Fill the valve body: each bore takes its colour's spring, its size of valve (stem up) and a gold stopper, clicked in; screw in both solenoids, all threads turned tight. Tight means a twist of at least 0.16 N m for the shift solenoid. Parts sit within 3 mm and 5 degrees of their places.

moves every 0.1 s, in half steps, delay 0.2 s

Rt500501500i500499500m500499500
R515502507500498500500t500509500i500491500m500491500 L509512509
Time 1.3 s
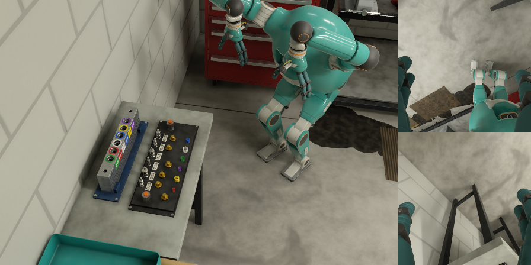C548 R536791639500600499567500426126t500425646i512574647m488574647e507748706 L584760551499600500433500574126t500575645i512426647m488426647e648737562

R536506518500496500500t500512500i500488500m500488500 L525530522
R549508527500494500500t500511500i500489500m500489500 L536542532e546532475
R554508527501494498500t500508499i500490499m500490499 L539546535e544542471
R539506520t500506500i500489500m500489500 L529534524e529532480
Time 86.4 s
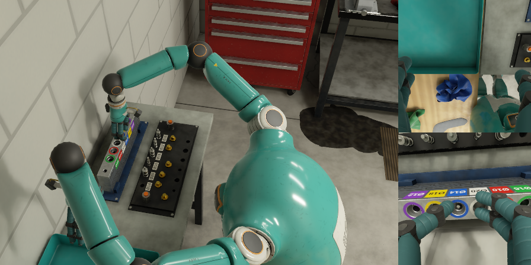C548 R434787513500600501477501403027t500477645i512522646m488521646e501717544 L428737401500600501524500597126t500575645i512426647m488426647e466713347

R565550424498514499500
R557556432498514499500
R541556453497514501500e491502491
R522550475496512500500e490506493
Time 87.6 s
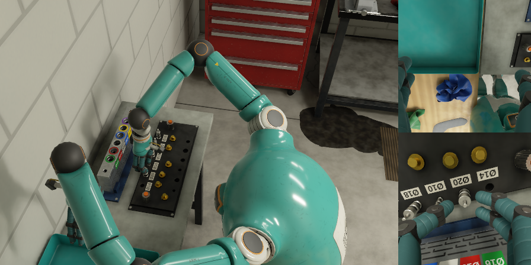C548 R451803494499600498462498407027t500477646i512522646m488522647e501717543 L428737401499600501524500597126t500575645i512426647m488426647e466713347

hold
hold
R500516500
R500532500
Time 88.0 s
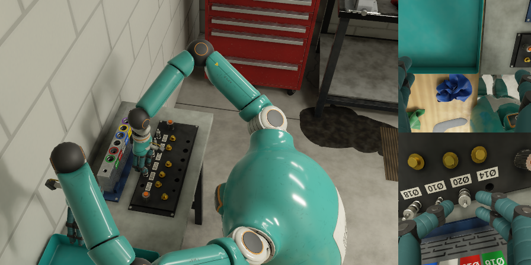C548 R451803494499600498462498407027t500477646i512522646m488522647e501717543 L428737401499600501524500597126t500575645i512426647m488426647e466713347

R499538502
R499534502
R500522500
hold
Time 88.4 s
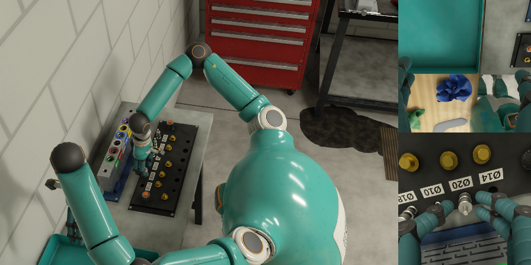C548 R450810494499600498462498407027t500477646i512522646m488522647e499720543 L428737401500600501524500597126t500575645i512426647m488426647e466713347

R500500500
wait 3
Rt500506499m500495499
Rt500507499m500493498
Rt500507499
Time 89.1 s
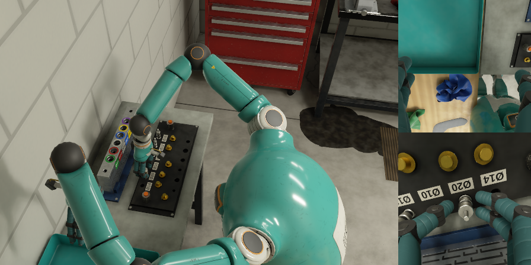C548 R450811494499600498462498407026t500478646i512522646m488521647e498721543 L428737401499600501524500597126t500575645i512426647m488426647e466713347

Rt500506499m500493498
Rt500506499m500493498
hold
Rt500505500m500494498
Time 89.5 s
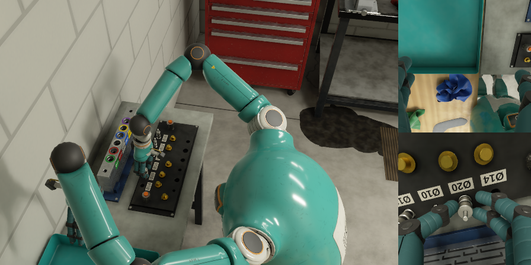C548 R450811494499600498462498407017t500485645i512522646m488516645e498721543 L428737401499600501524500597126t500575645i512426647m488426647e466713347

Rt500506499
hold
hold
R500480500
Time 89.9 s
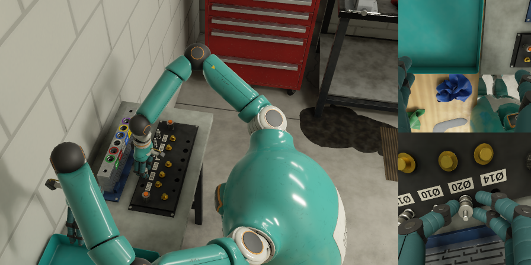C548 R450811494499600498462498407016t500486646i512522646m488517646e498721543 L428737401499600501524500597126t500575645i512426647m488426647e466713347

R497456501e513478499
R489430506500496500500e519468497
R480414515500492500500
R464412526500490500500
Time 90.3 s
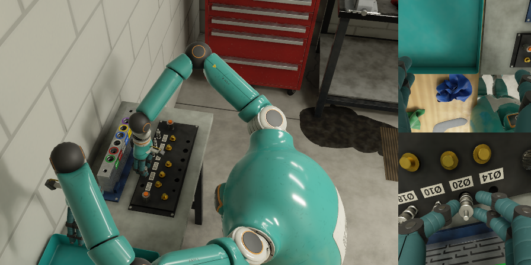C548 R450803494499600498463498407016t500486646i512522646m488517646e501717543 L428737401500600501524500597126t500575645i512426647m488426647e466713347

R451420535500488500500
R441430543500488500500
R435440547502490501500e486498483
R429454551502490501500e475502473
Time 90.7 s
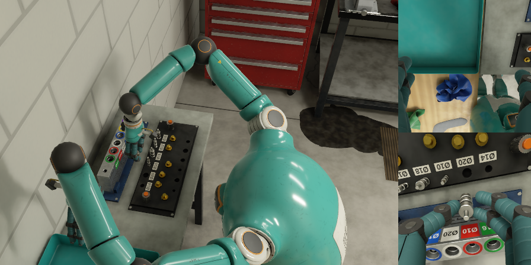C548 R442787500499600498470497405016t500486646i512522646m488517646e502715543 L428737401499600501524500597126t500575645i512426647m488426647e466713347

R429470549500490500500
R450500537500490500500
R473522521502490501500
R489518510502494501500
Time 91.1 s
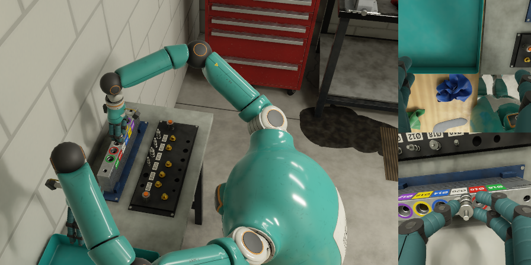C548 R427778511500600497477497403016t500486646i512522646m488517646e497718539 L428737401499600501524500597126t500575645i512426647m488426647e466713347

hold
hold
R501500498
R500502500
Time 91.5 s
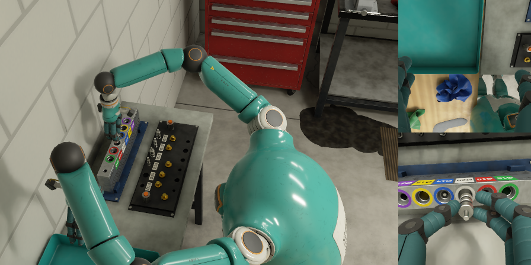C548 R425781513500600498481498402016t500486646i512522646m488517646e496719539 L428737401499600501524500597126t500575645i512426647m488426647e466713347

R500506500503500497500
R498512499504500495500
R499516497504500495500
R500520500
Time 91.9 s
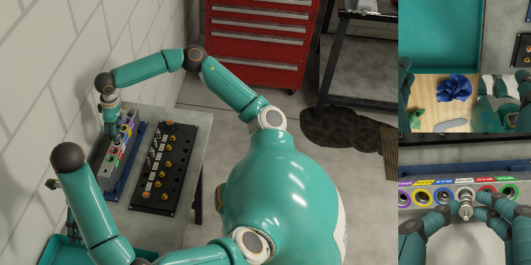C548 R425782512501600500481500402016t500486646i512522646m488517646e494720537 L428737401499600501524500597126t500575645i512426647m488426647e466713347

R500520500500500500500
R502520501
R500522500
R500524500
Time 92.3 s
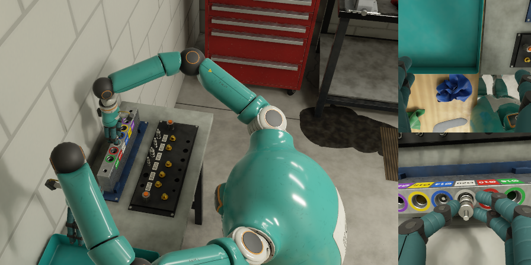C548 R425787513502600501481501402016t500486646i512522646m488517646e494722538 L428737401499600501524500597126t500575645i512426647m488426647e466713347

R501516498
hold
hold
R500500500t500504499m500495498
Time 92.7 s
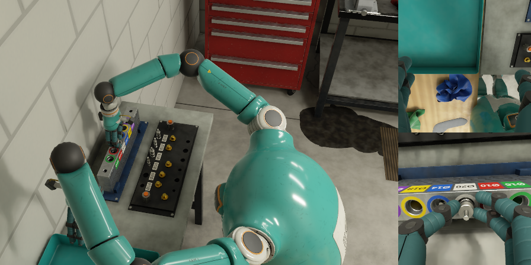C548 R425791512502600501481501402016t500486646i512522646m488517646e493723538 L428737401500600501524500597126t500575645i512426647m488426647e466713347

Rt500501500m500498500
Rt500499500i500501500m500501500
Rt500498500i500503500m500502500
Rt500497500i500504500m500503500
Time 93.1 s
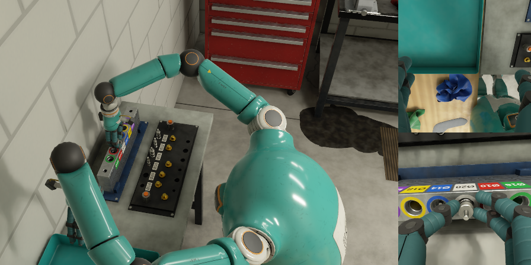C548 R425791512502600500481501402018t500485646i512522646m488518646e493723538 L428737401499600501524500597126t500575645i512426647m488426647e466713347

R500496500t500492499m500504500
R500480500i500501500m500502500e502488495
R508466497i500497500e512478499
R540478490500502500500t500499500e530474520
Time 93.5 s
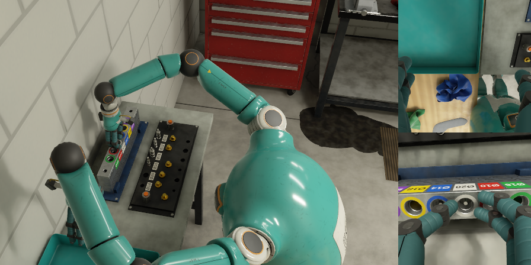C548 R425789512502600500481501402027t500479646i512525646m488521646e493722538 L428737401500600501524500597126t500575645i512426647m488426647e466713347

R573500485499506502500i500497500m500501500e549472542
R587526482499506502500e552478545
R586536480497506501500
R580554479497508501500
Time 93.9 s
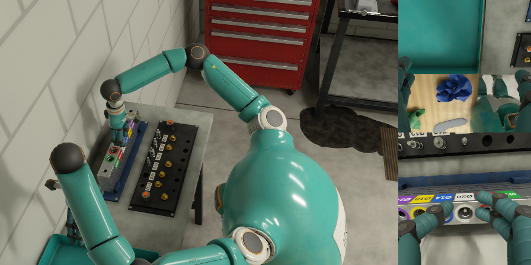C548 R435787510501600500479501402027t500477645i512522646m488521646e502717544 L428737401500600501524500597126t500575645i512426647m488426647e466713347

R569558483497508501500
R544554489497506501500
R522544495497506501500
R507526499e499504502
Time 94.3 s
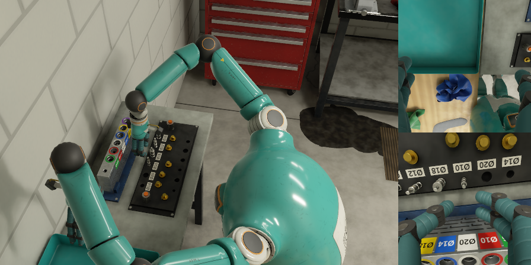C548 R452800506499600499473498404027t500478645i512522646m488522646e508718551 L428737401500600501524500597126t500575645i512426647m488426647e466713347

hold
R498500499
R500500500
R500504500
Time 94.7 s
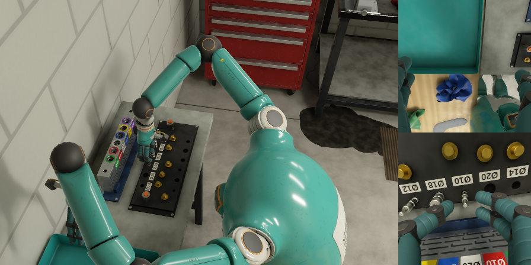C548 R453803506499600498471498404027t500478645i512522646m488522646e508719551 L428737401499600501524500597126t500575645i512426647m488426647e466713347

R500516500
R500530500
R502536501
R502534501
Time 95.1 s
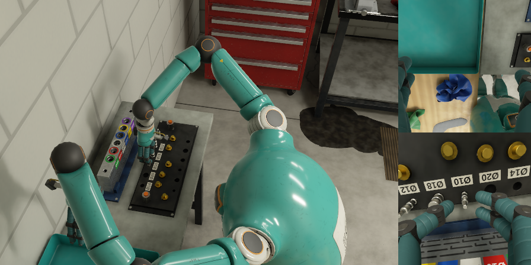C548 R453807506499600498471498404027t500478645i512522646m488522646e506720551 L428737401499600501524500597126t500575645i512426647m488426647e466713347

R500522500
hold
hold
hold
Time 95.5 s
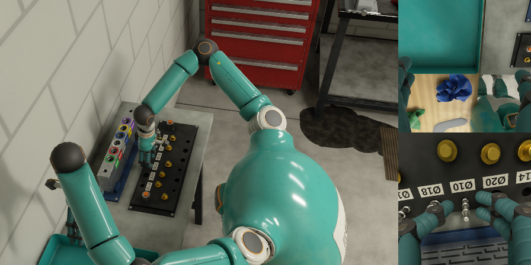C548 R453811506499600498472498404027t500478645i512522646m488522646e505723551 L428737401499600501524500597126t500575645i512426647m488426647e466713347

hold
hold
R500498500
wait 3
Rt500506500m500496500
Rt500506499m500494498
Rt500506499m500494498
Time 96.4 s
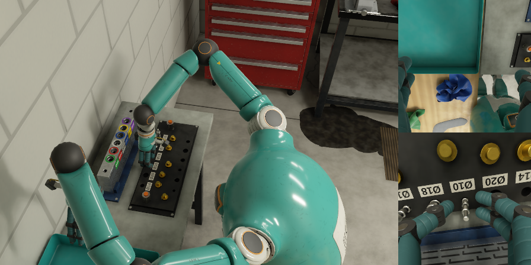C548 R453811506499600498472498404027t500478645i512522646m488522646e505722551 L428737401499600501524500597126t500575645i512426647m488426647e466713347

Rt500507498m500494498
Rt500506499m500495499
Rt500506499m500496499
Rt500506499m500496499
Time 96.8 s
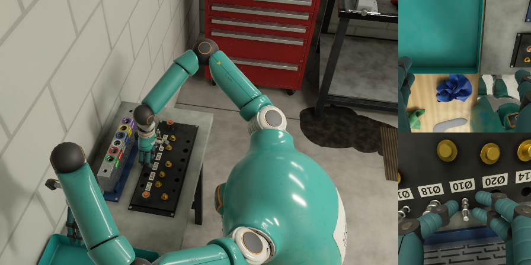C548 R453811506499600498472498404015t500486644i512522646m488515644e505722551 L428737401499600501524500597126t500575645i512426647m488426647e466713347

Rt500506498m500496499
Rt500506499
hold
Rm500496499
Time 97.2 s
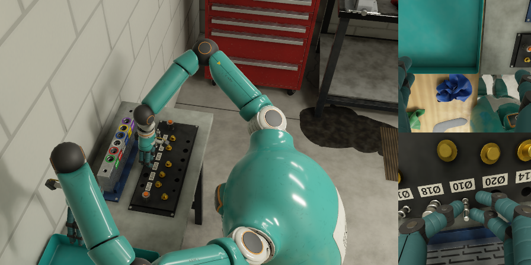C548 R453811506499600498472498404009t500491643i512522646m488512644e505722551 L428737401499600501524500597126t500575645i512426647m488426647e466713347

Rm500495499
R500496500t500503499
R500480500
R497460501e511478496
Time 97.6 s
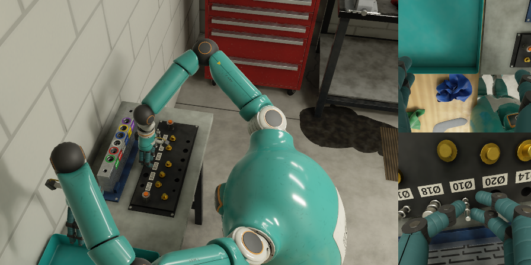C548 R453811506499600498472498404008t500493644i512522646m488513645e505722551 L428737401499600501524500597126t500575645i512426647m488426647e466713347

R489434500500498500500
R477416498500496500500
R460414497500494500500
R443422494501494498500
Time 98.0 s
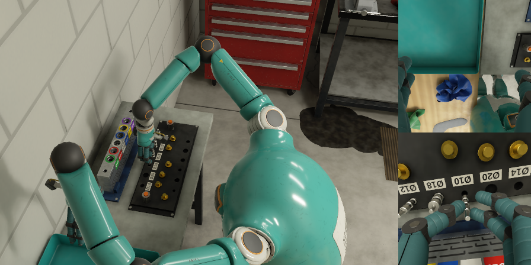C548 R450798506499600498473498404008t500492644i512522646m488513645e508717550 L428737401499600501524500597126t500575645i512426647m488426647e466713347

R431430493501494498500e467486457
R423438491500496500500e460490449
R417452493500496500500e452504445
R417470493500494500500e449514442
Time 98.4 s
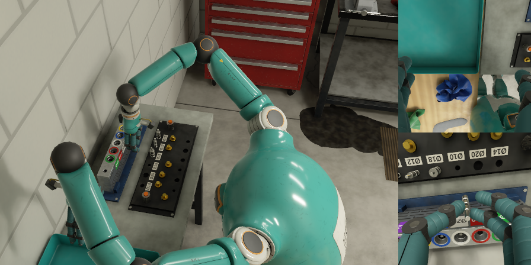C548 R439784505500600498477498403008t500492644i512522646m488513645e501715542 L428737401499600500524500597126t500575645i512426647m488426647e466713347

R441500495502494501500
R469520497501496503500
R487518501
hold
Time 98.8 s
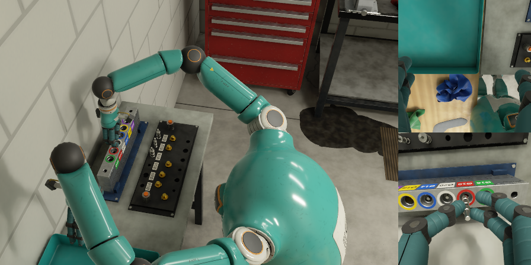C548 R424780503500600498481498402008t500492644i512522646m488513645e493718533 L428737401500600500524500597126t500575645i512426647m488426647e466713347

hold
hold
R501508503499500502500
R500516504496500505500
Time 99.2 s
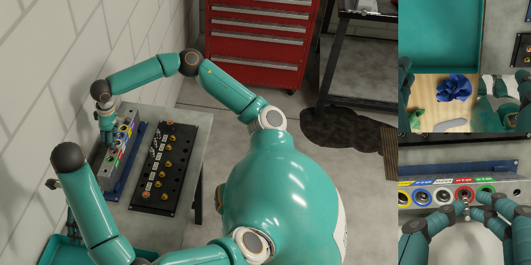C548 R423781503500600498481498402008t500492644i512522646m488513645e492719533 L428737401499600501524500597126t500575645i512426647m488426647e466713347

R501520503
R502520501
R500520500
R500520500
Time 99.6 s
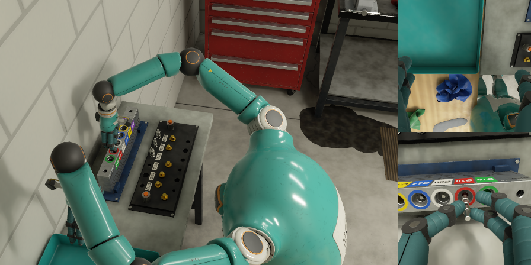C548 R423785504497600496481496402008t500492644i512522646m488513645e493720536 L428737401499600501524500597126t500575645i512426647m488426647e466713347

R500522500
R500524500
R500518500
R500506500
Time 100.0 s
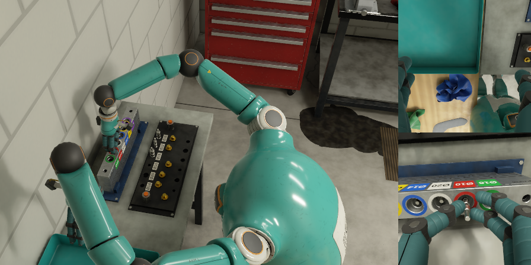C548 R423790504498600496481496402008t500492644i512522646m488513645e492722536 L428737401499600501524500597126t500575645i512426647m488426647e466713347

hold
hold
Rt500502499m500497499
R500500500498498499500t500500499m500499500
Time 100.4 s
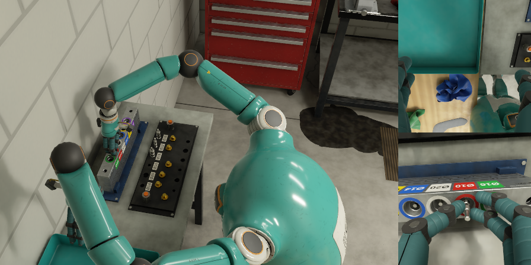C548 R423791504497600496481496402008t500492644i512522646m488513645e492723536 L428737401499600501524500597126t500575645i512426647m488426647e466713347

Rt500498500i500502500m500502500
R500500500500500500500t500497500i500503500m500503500
Rt500496500i500505500m500504500
R500496500t500491500m500505500
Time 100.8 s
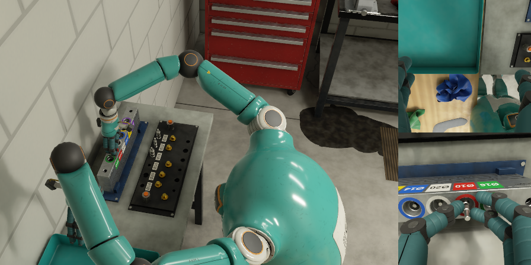C548 R423791504498600495482495402011t500490644i512523646m488514645e492723537 L428737401499600501524500597126t500575645i512426647m488426647e466713347

R504478502t500490501i500501500m500504501
R513464506500502500500i500498500m500503501e517476506
R546476519501506498500i500495500m500502501e538468528
R579502534501510498500t500498501i500495500
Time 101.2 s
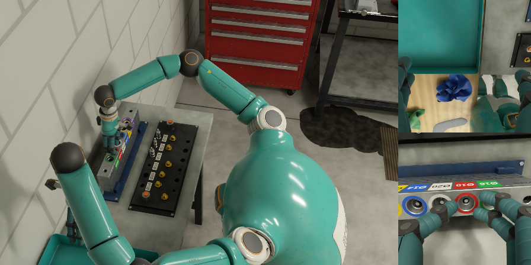C548 R425786504497600496481495402025t500480645i512525646m488519646e494721537 L428736401499600501524500597126t500575645i512426647m488426647e466713347

R593526542501512498500
R593536542501514498500t500499500
R586550537501514498500e559502553
R578556531501512498500
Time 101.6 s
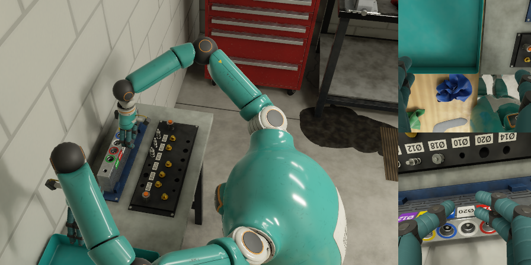C548 R443790512498600497472496404025t500479646i512521646m488520646e508718550 L428737401500600501524500597126t500575645i512426647m488426647e466713347

R554556520502512496500
R528548511502512496500
R509530504501508498500
hold
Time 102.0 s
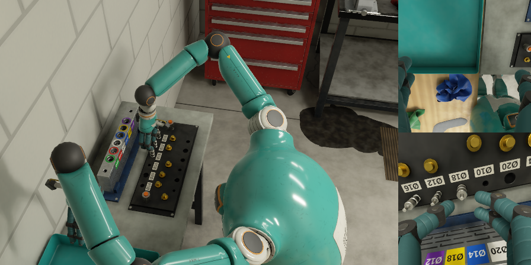C548 R455803517500600498463498407025t500478645i512521646m488520646e514720557 L428737401499600501524500597126t500575645i512426647m488426647e466713347

R500500500
hold
R500502500
R500516500
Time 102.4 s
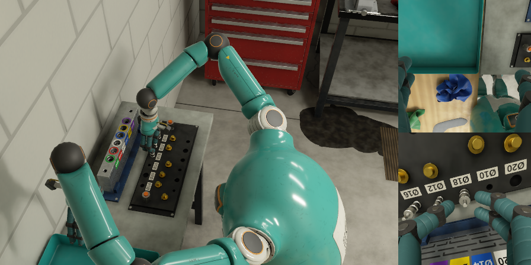C548 R455803517499600498462498407025t500478645i512521646m488520646e514720557 L428737401499600501524500597126t500575645i512426647m488426647e466713347

R500530500
R501536503
R501534503e491504496
R500522500e495502498
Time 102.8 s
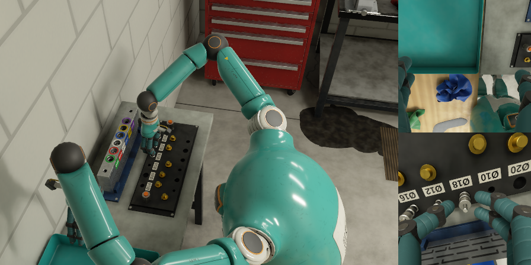C548 R455809518499600498462498407025t500478645i512521646m488520646e513722558 L428737401499600501524500597126t500575645i512426647m488426647e466713347

hold
hold
hold
Rt500503501m500497501
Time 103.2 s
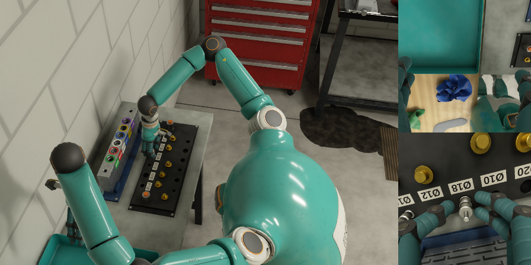C548 R455811517499600498462498407025t500478645i512521646m488520646e512723557 L428737401499600501524500597126t500575645i512426647m488426647e466713347

Rt500506499m500494498
Rt500507499m500493498
Rt500507499m500493498
Rt500506499m500494498
Rt500506499m500494497
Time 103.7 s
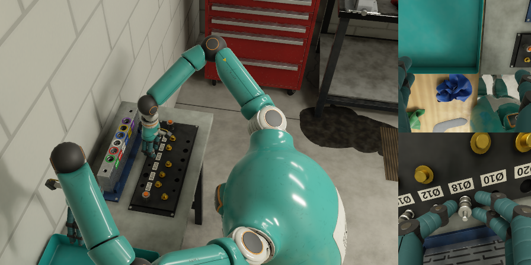C548 R455811517499600498462498407017t500484645i512521646m488515645e512723557 L428737401499600501524500597126t500575645i512426647m488426647e466713347

Rt500506498
Rt500506498
hold
R500500500m500493498
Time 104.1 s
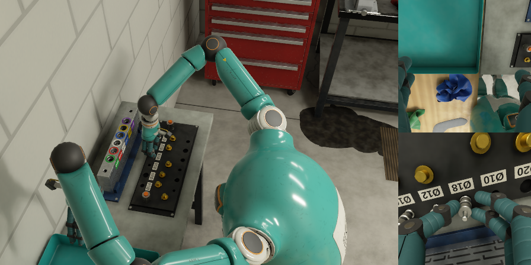C548 R455811517499600498462498407015t500486645i512521646m488515645e512723557 L428737401499600501524500597126t500575645i512426647m488426647e466713347

Rt500505499
hold
R500498500
R500480500
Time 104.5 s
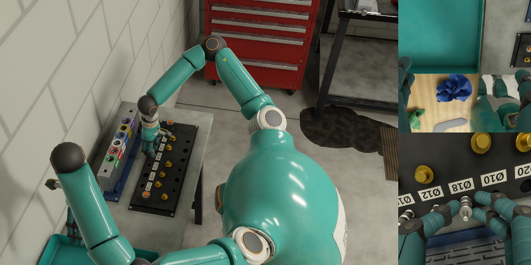C548 R455811517499600498462498407014t500487645i512521646m488515645e512723557 L428737401499600501524500597126t500575645i512426647m488426647e466713347

R497458501
R489432504500496500500
R478416510500492500500e510472492
R463414518500490500500
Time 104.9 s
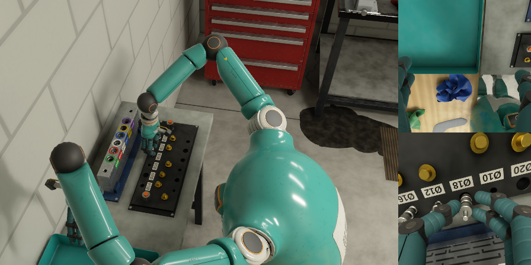C548 R454803518499600498463498407014t500487646i512521646m488515645e514720557 L428737401500600501524500597126t500575645i512426647m488426647e466713347

R451420526502488501500
R439430532500488500500
R432440535500490500500
R424454536500490500500e455502464
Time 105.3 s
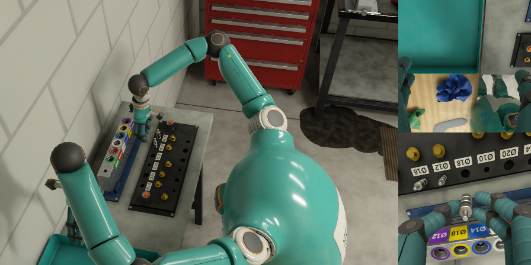C548 R446787522499600498470498405014t500487646i512521646m488515645e513717554 L428737401499600501524500597126t500575645i512426647m488426647e466713347

R426468537502490501500e448504459
R446496526502490501500
R471520515502490501500
R490522508
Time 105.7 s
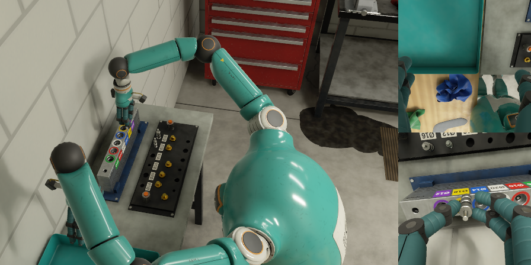C548 R431778530500600498478498403014t500487646i512521646m488515645e503718547 L428737401499600500524500597126t500575645i512426647m488426647e466713347

hold
R500500500
hold
hold
